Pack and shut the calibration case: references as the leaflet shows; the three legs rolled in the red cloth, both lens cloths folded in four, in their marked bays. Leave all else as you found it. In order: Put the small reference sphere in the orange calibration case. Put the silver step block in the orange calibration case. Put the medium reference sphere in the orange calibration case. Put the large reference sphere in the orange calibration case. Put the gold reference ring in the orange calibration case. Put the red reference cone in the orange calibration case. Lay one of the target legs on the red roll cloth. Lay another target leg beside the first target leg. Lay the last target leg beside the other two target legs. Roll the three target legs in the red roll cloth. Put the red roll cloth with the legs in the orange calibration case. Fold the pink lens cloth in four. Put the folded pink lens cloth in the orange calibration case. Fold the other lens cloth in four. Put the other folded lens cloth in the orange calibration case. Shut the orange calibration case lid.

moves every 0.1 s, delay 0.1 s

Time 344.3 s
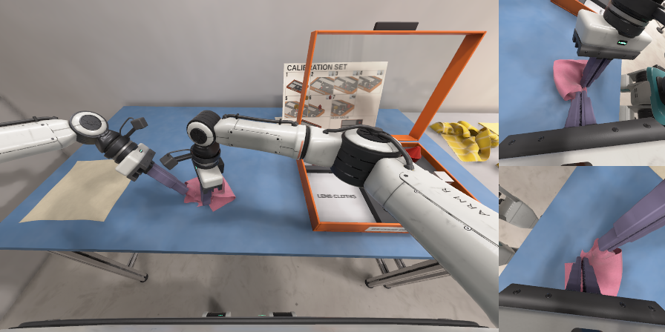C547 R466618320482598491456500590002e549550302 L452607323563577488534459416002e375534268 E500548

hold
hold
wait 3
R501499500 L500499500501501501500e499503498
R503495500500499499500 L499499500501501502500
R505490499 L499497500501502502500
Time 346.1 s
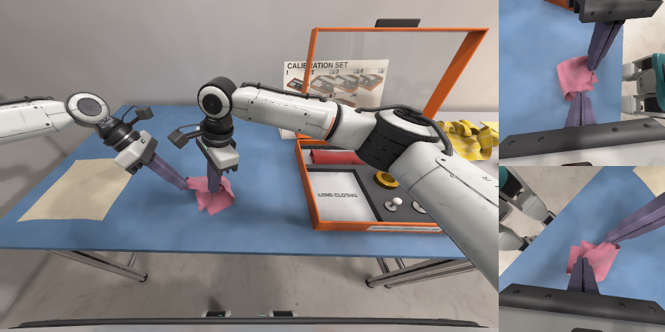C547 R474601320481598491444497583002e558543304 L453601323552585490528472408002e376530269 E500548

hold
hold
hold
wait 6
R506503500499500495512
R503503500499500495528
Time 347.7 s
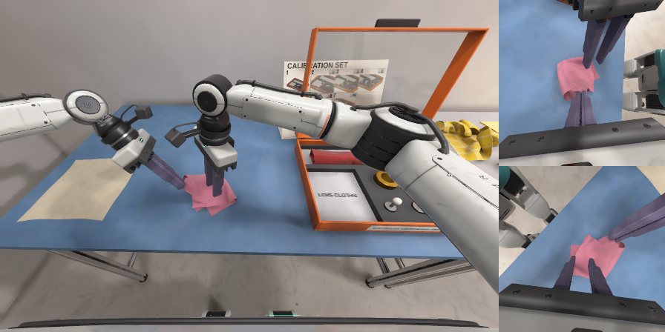C547 R475601320485598490444500583032e556542304 L451601324549587490529473408002e376529269 E500548

hold
hold
hold
R504495501499503501500 L501494500501501499500
R509490501499505502500 L502486500503503498500
R514484500499508503500 L503478500504504497500
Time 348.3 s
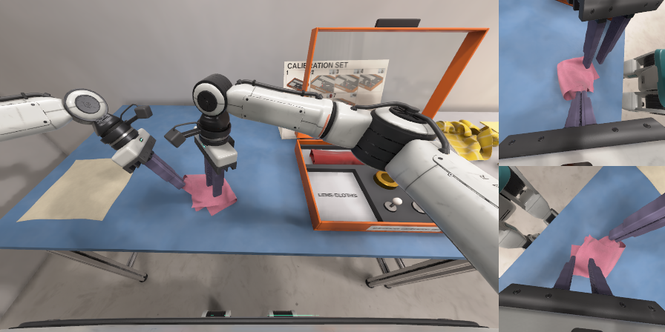C547 R476600320485598490445500584032e557542304 L451600324550586490528474408002e376529269 E500548

R518481500498510504503e528492500 L503472500505505496500
R521480501496511507500e535497498 L503467500506507496500
R522481501495511511505e544505494 L504464499506508495500
R522485501495510513500 L505462500506507495500
R520487501495509514500 L505462500505505494500e498491494
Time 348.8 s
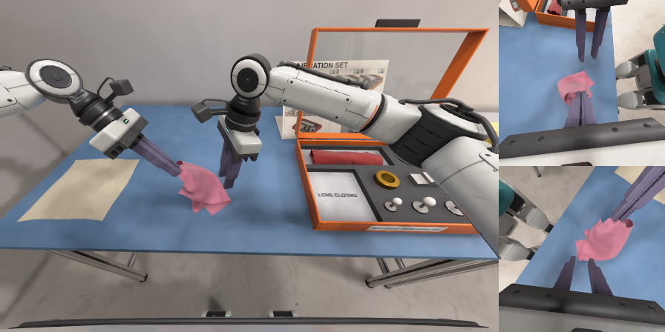C547 R485590320471595489462499592037e575541303 L453584323555583493516482403002e374526265 E500548

R519488501495509514500 L505462500505504494500
R519489501495508515503 L506462500505504494500
R517490501496508515500 L506462500505504494500
R515491501496508515500 L506462500504503494500
R513493501496507516500 L505462500504503493500
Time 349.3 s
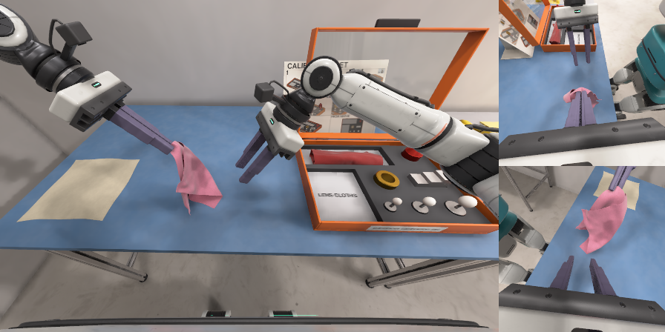C547 R496584321444582489479498598040e597549294 L456563323563577497507491401002e373523263 E500548

R511495501497506516500 L506462500504503493500e501491498
R508497501498506516500 L506462500504503493500
R506498501498505517503 L505462500503502493500
R506498501498505517500 L505462500502502492500
R506498501499505516504 L505462500501502492500
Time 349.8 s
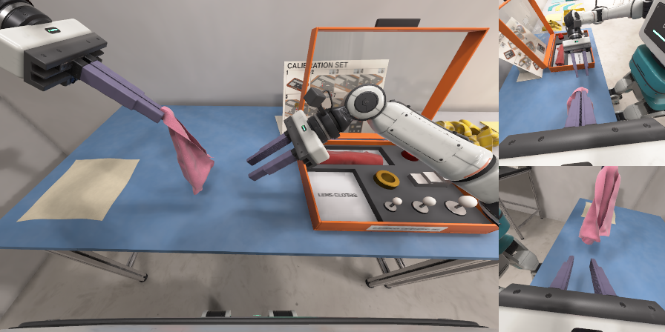C547 R502581322421561494491499600040e612559281 L459541323573569499501497400002e374519263 E500548

R505499502499505515500 L504465500501501492500
R504499502499504514500 L503469500501501493500e502493500
R504499501499503511500 L502476500501501495500
R503499500499503507500 L502482500501500496500
R501500500500502504500 L501491500
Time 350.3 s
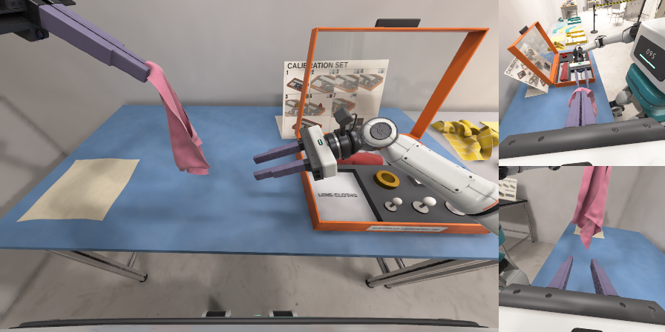C547 R505580322407537500500500600044e618568269 L461524323581559498498500400002e375516264 E500548

R500500500 L500497500
hold
hold
hold
hold
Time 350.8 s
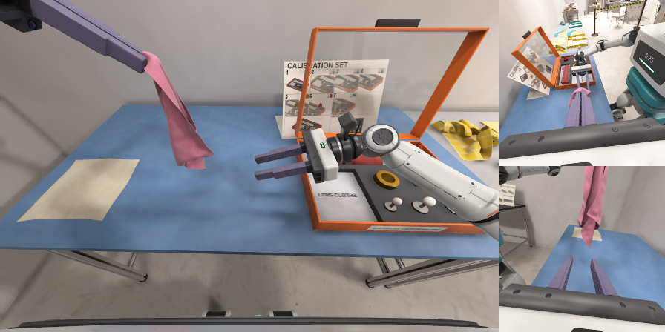C547 R505580322406534502502500600044e619569267 L461521323582557499499500400002e375516264 E500548

hold
hold
hold
hold
hold
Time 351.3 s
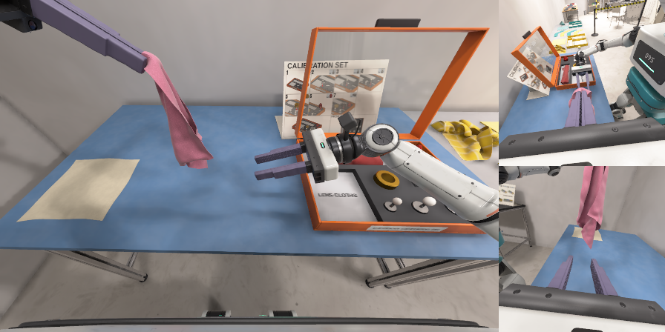C547 R505580322406534502502500600044e619569267 L461521323582557499499500400002e375516264 E500548

hold
hold
hold
hold
hold
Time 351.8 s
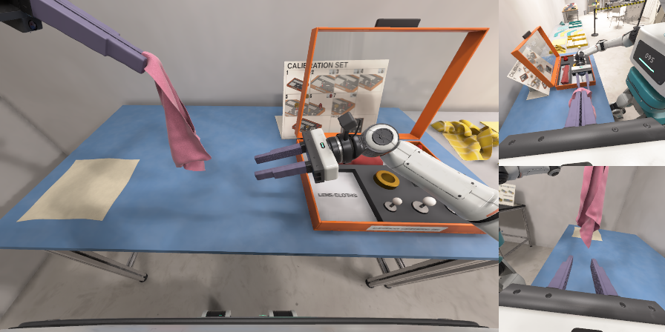C547 R505580322406534502502500600044e619569267 L461521323582557499499500400002e375516264 E500548

hold
hold
hold
hold
hold
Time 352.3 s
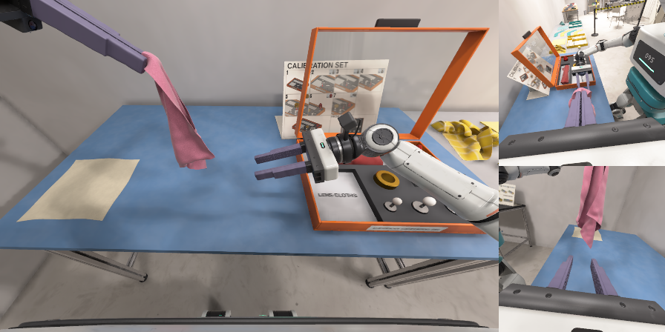C547 R505580322406534502502500600044e619569267 L461521323582557499499500400002e375516264 E500548

hold
hold
hold
hold
hold
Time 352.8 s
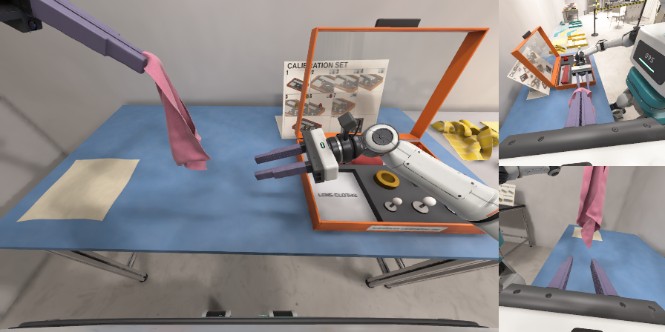C547 R505580322406534502502500600044e619569267 L461521323582557499499500400002e375516264 E500548

hold
hold
hold
hold
hold
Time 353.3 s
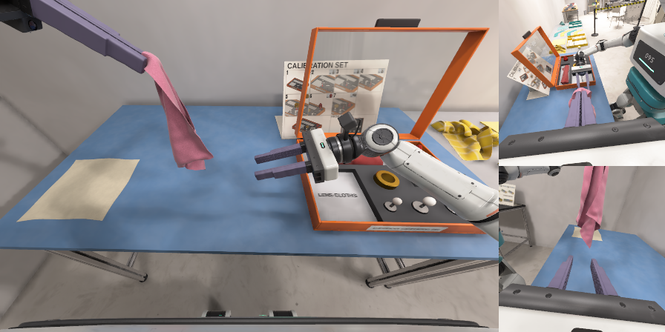C547 R505580322406534502502500600044e619569267 L461521323582557499499500400002e375516264 E500548

hold
hold
hold
hold
hold
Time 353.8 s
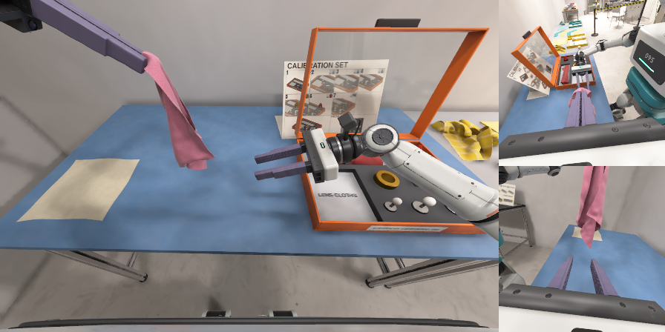C547 R505580322406534502502500600044e619569267 L461521323582557499499500400002e375516264 E500548

hold
hold
hold
hold
hold
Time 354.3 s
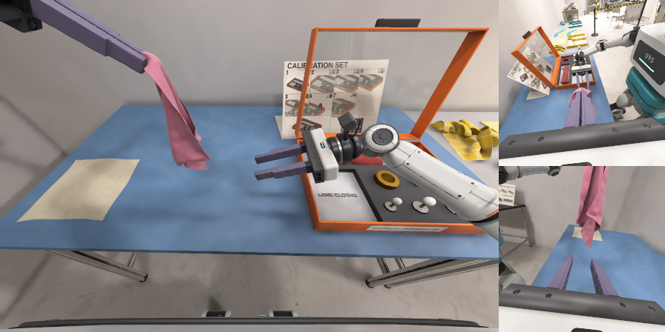C547 R505580322406534502502500600044e619569267 L461521323582557499499500400002e375516264 E500548

hold
hold
hold
hold
hold
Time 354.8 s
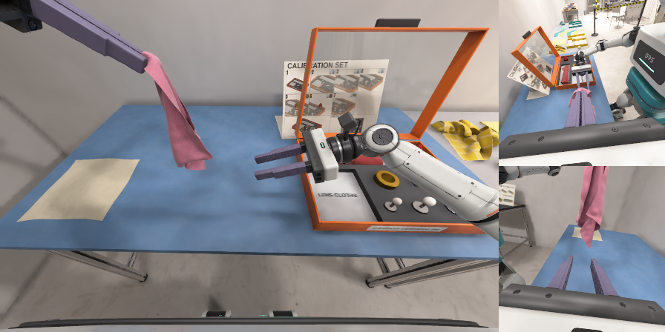C547 R505580322406534502502500600044e619569267 L461521323582557499499500400002e375516264 E500548

hold
hold
hold
R498497499500500501500e501496502
R495492497500500502497e501496502
R493488495500500502500
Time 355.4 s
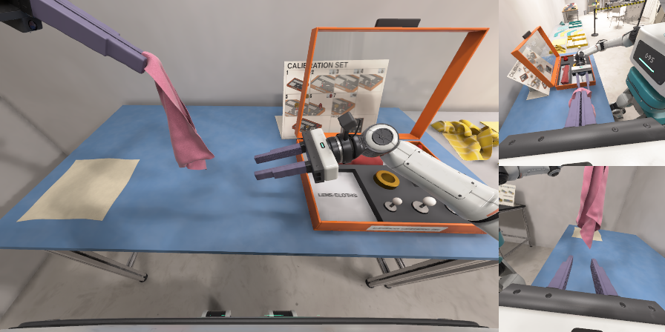C547 R504579322406533502502500600044e619568267 L461521323582557499499500400002e375516264 E500548

R491484494500500503500
R489481493500500504500
R487480493500500505495
R486480493500499505500
R485481493500499504500
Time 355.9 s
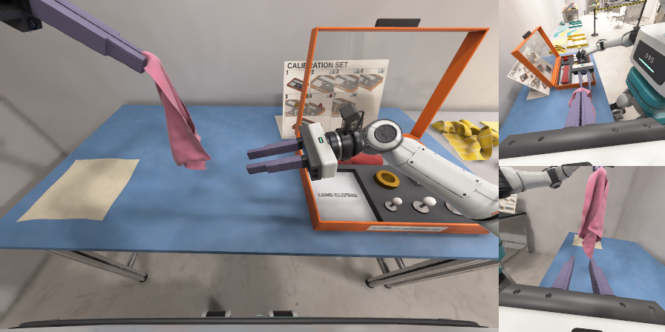C547 R499570319404528502502500600036e618568268 L461521323582557499499500400002e375515264 E500548

R483485494500500504500
R483491495500500503500
R486494497500500502500
R490496498500500502500
R495498499
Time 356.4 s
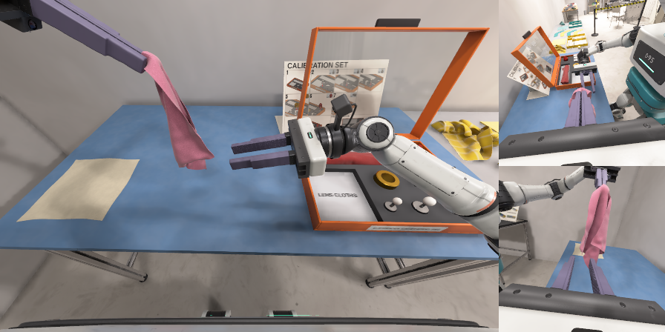C547 R491563316402522501501500600036e615569272 L461521323582557499499500400002e375515264 E500548

hold
hold
hold
hold
hold
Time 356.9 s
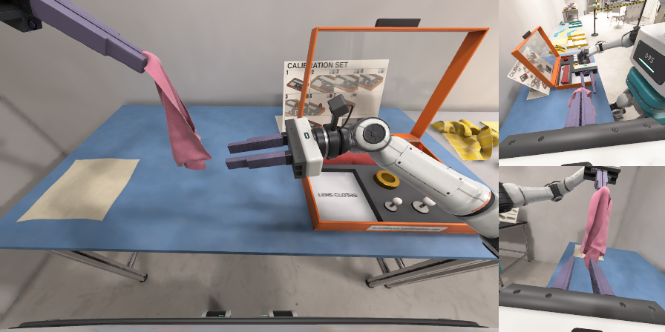C547 R489563316402521501501500600036e614570273 L461521323582557499499500400002e375515264 E500548

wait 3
R497500500500500500497
R494500500
R490500500
R487501500
R485502501
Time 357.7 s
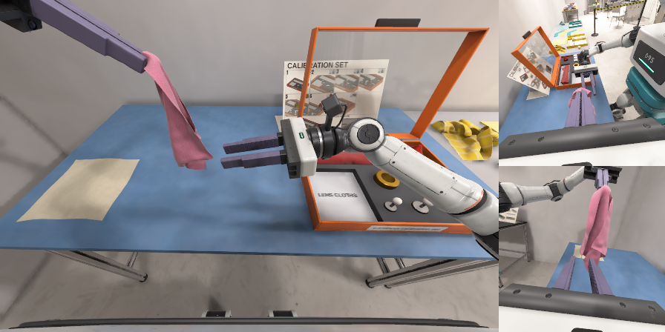C547 R486563316402521501501500600033e612570274 L461521323582557499499500400002e375515264 E500548

R485501501e493497509
R484501500e492497510
R484502500
R485502500
R487502500
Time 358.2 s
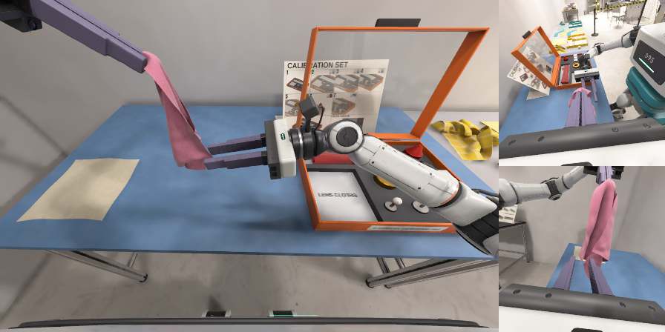C547 R477564316402521501501500600033e607570279 L461521323582557499499500400002e375515264 E500548

R490501500
R493501500
hold
hold
hold
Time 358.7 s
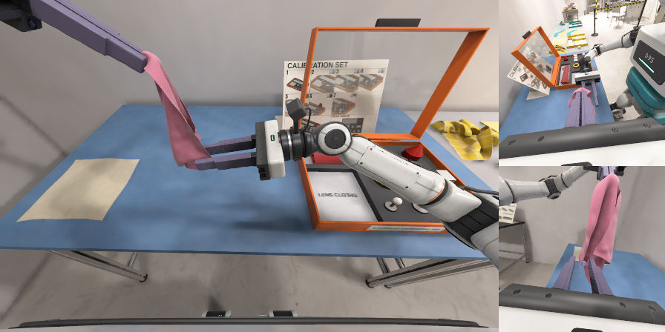C547 R473564316402521501501500600033e604570282 L461521323582557499499500400002e375515264 E500548

R500500501500500500483
R499500501500500500467
R499500501
R500500501
R500500501
hold
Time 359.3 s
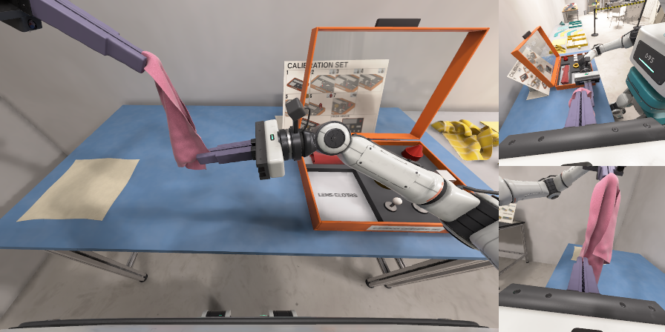C547 R473564316402521501501500600002e603570282 L461521323582557499499500400002e375515264 E500548

R500500500
R502500500
R506500500
R510500500
R515498499
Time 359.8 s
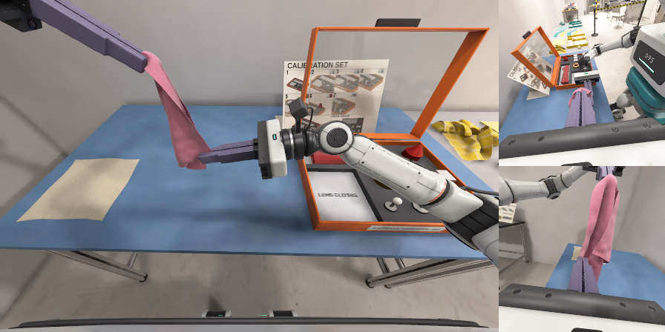C547 R475564317402521501501500600002e604570281 L461521323582557499499500400002e375515264 E500548

R518495499
R519492499
R518491500
R511495500
hold
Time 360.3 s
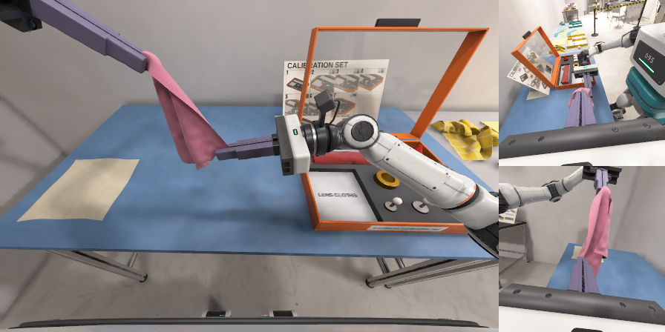C547 R484561317402521501501500600002e610569277 L461521323582557499499500400002e375515264 E500548

hold
hold
hold
hold
hold
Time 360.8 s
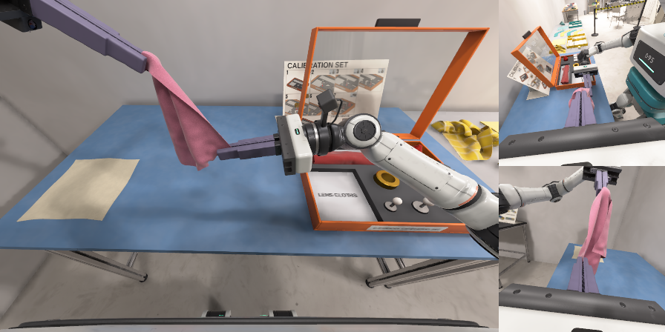C547 R484561316402521501501500600002e611569276 L461521323582557499499500400002e375515264 E500548

R500499500
hold
hold
hold
hold
hold
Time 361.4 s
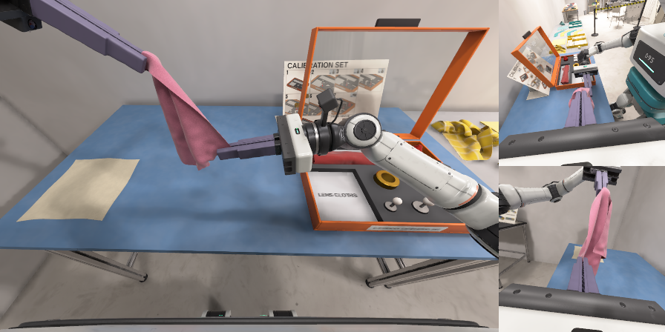C547 R484561316402521501501500600002e611569276 L461521323582557499499500400002e375515264 E500548

hold
hold
R502500502501501497500 L498502502501500502500
R503499504501501495500 L496505503502500503500
R505497505501500492500 L494507505503500505500
R506496507502500489500e501475512 L492509507504500507500
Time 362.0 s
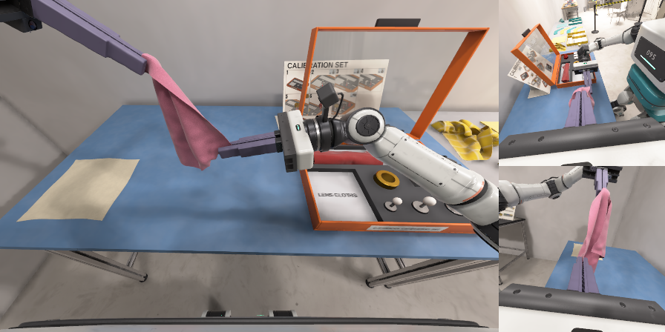C547 R485561317403524502502499600002e611567277 L460522324581559500499501400002e376515264 E500548

R507495508503500487500 L490510508504500509500
R508495509504501486500 L490512509504499510500
R508495511504501486500 L491513511505499510500
R508494512503501486500 L492512512505499509500
R507494514504502486500 L493512514505499509500
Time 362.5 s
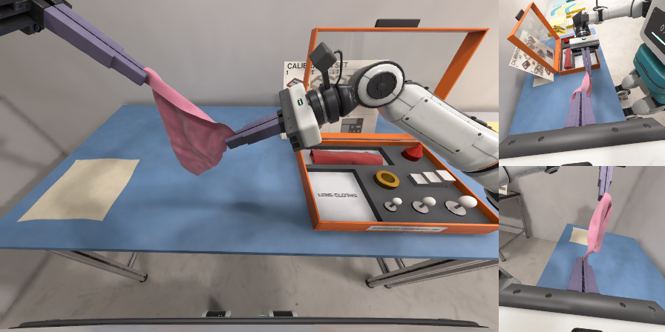C547 R489558323413549505502492600002e610553284 L455529329569572506499510401002e377513265 E500548

R507495515504502486500 L494512514505499510500
R506494517504502486500 L495512514505498510500
R506494519505502486500 L494512515505498510500
R505494519505502486500 L494512515505498509500
R505494519505503486500 L495513516505498509500e506493504
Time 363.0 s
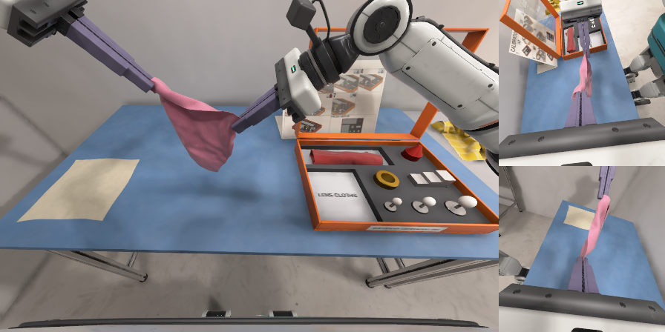C547 R493555332429569513502484599002e604540292 L452535337554583515499518402002e380511268 E500548

R505493520505503486500 L496514516504498510500
R504493521505503486500 L497514516504498510500
R503494522505503486500e478474508 L497515517505497509500
R502494522505504487500e478473506 L497515516505497509500
R502493520505504488500 L497514514504498509500
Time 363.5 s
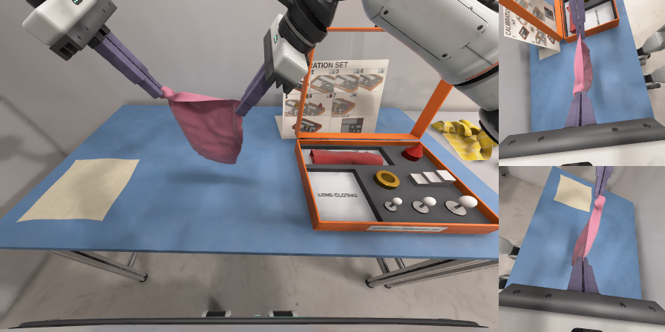C547 R495551343450584522501475597002e592526298 L449544346538589524499526404002e383508271 E500548

R503494518504503489500 L498512513503498508500
R502496514503502491500 L498509511503498506500
R501497510503502494500 L499506508502499504500
R500498505502501497500 L499503504501499502500
hold
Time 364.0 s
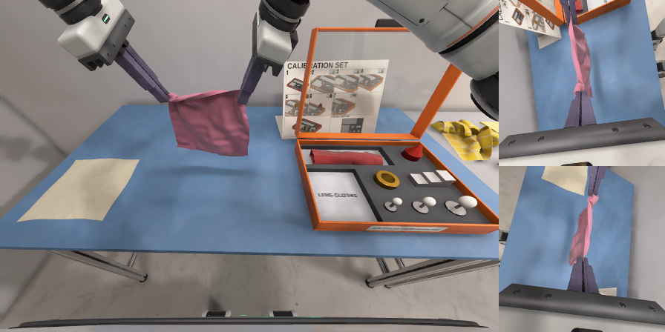C547 R496549351466589529501469595002e582517300 L449549352526592529498530405002e387507275 E500548

hold
hold
hold
hold
L500500500
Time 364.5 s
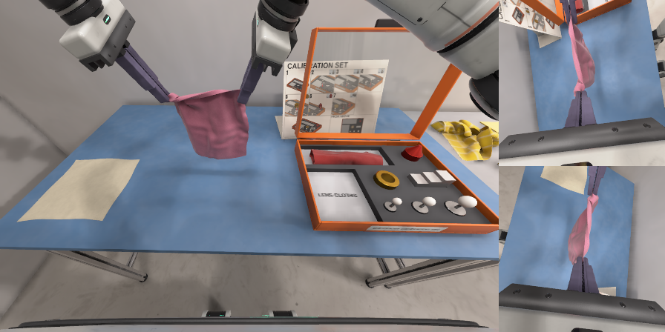C547 R496549351466589529501469595002e581517300 L449549352526592529499531405002e387507275 E500548

hold
hold
hold
hold
hold
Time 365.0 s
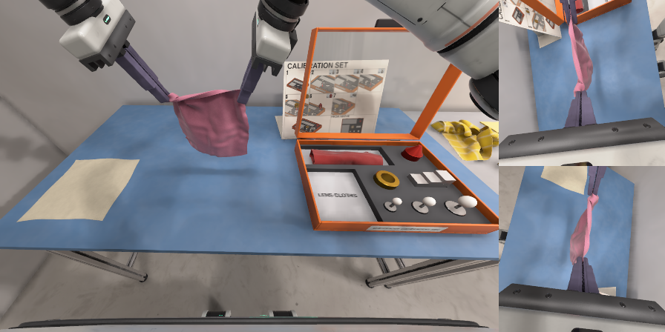C547 R496549351466589529501469595002e581517300 L449549352526592529499531405002e387507275 E500548

hold
hold
hold
hold
hold
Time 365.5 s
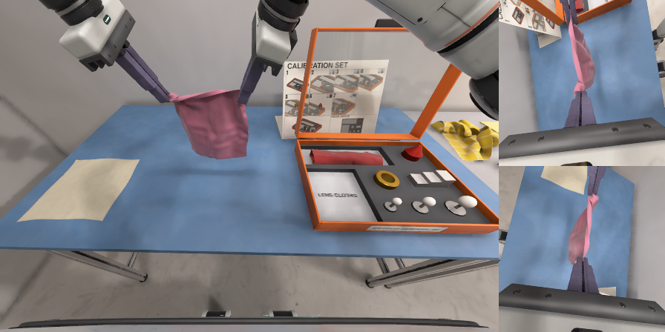C547 R496549351466589529501469595002e581517300 L449549352526592529499531405002e387507275 E500548

hold
hold
hold
hold
hold
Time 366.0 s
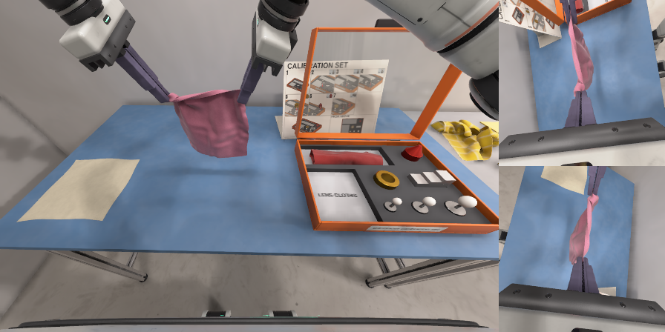C547 R496549351466589529501469595002e581517300 L449549352526592529499531405002e387507275 E500548

R497502502 L497503502
R493506505 L493506504500500501500
R489510507499500500500 L488509506499500501500
R486512508498500500500 L485512508498500501500
R484514509 L483515509499499502500
R485516509499500500500 L484518509499499502500
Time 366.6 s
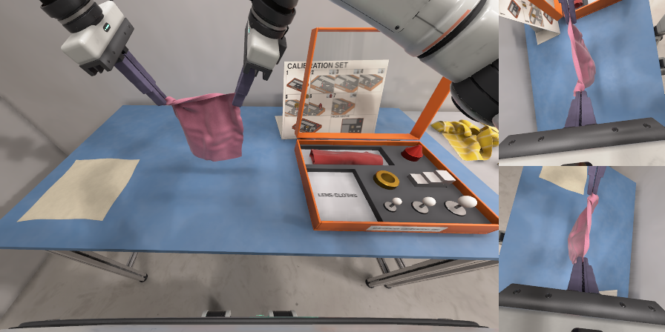C547 R492553354466590527501471596002e576518301 L444552355525593528498529404002e387509276 E500548

R491520506499501500500 L491521507499499502500e501504503
R499524504499501500500 L499523504499500502500e502502503
R508524500499500499500 L507523499499500502500
R513521497499500499500 L512522496499499502500
R517517493 L517517494
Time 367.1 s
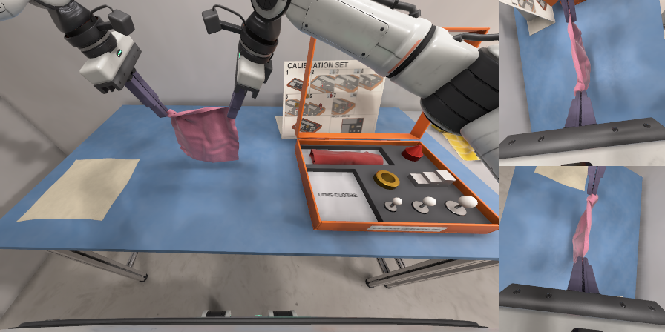C547 R489564356467591525501474596002e573524303 L441564357522594526498527404002e387511277 E500548

R521512490499500499500 L520512491500500502500
R521509487499500498500e521503495 L520509487500500503500
R518509484e521501494 L518509484
R512512481500500499500 L512511482500499502500
R506514479500500499500 L505513479
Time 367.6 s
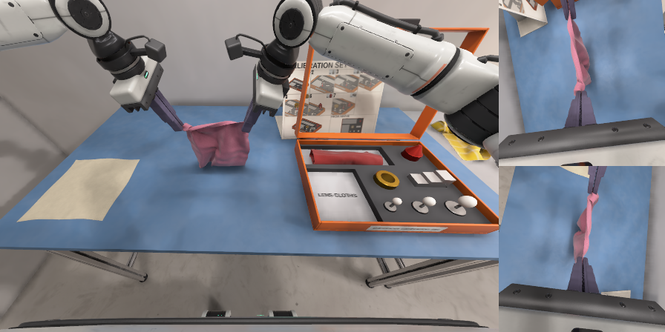C547 R499571351469592525501474597002e585527301 L451571352518595526498526404002e388512279 E500548

R502515478 L501514478500500501500
R500514478499501499500 L500515478499500501500
R499515479 L499516478499499502500e493501493
R499516480500500499500 L499516479e493501492
R499517480 L499516480500500501500e493503493
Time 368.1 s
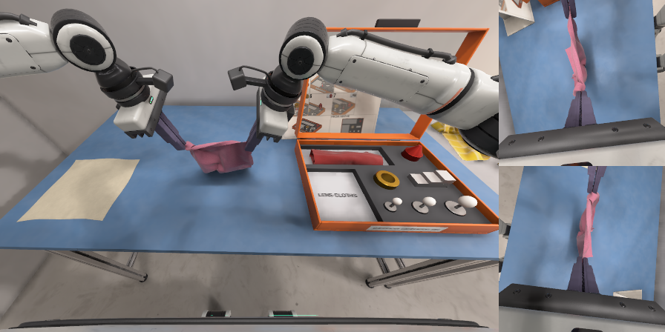C547 R500579339471592525502474597002e590531299 L453579340514596526499526403002e384513275 E500548

R498517480500500499500 L498517480
R498518480 L498518480500500501500
R498518480 L498518480499500502500
R499518480 L498518481
R499518481500500499500 L499519481
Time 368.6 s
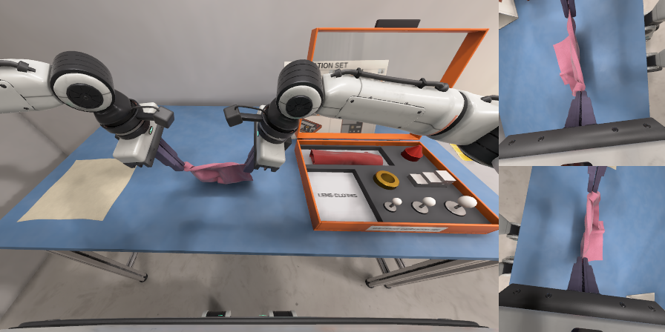C547 R499588329472592526502474597002e592535298 L452588330513596526499526404002e380516271 E500548

R498518481 L498519481500500501500
R498518481499500499500 L498518481
R498518481e497504501 L499518481499500501500
R498519481e498506501 L498519481e498503497
R499519482499500499500 L498519481499499501500e496501497
